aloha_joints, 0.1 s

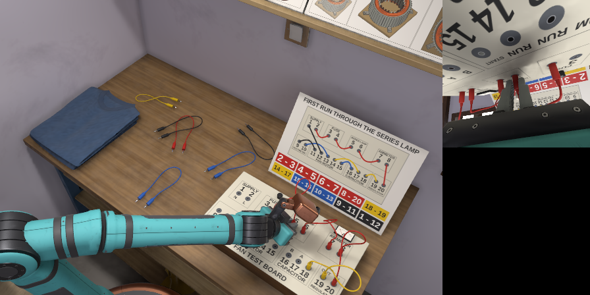R joints 71 -17 128 39 28 -52, 306 -504 78, 51 -55 -66, 74 68 0, 11. Camera -350 -359 1153, 66 6 -75, 9 -100 -1
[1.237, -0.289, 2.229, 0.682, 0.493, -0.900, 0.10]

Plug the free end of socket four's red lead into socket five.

[1.236, -0.290, 2.230, 0.679, 0.493, -0.897, 0.23]
